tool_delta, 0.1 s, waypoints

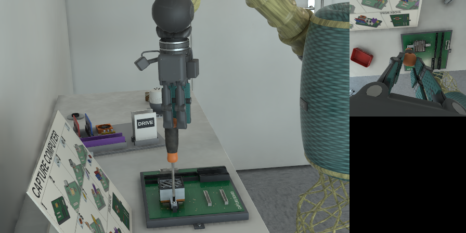R -7 378 1142, 0 100 0, 25 0 97, 27. Camera 626, -1 31 95, 100 3 0

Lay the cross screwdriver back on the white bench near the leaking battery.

R499500504500500504473
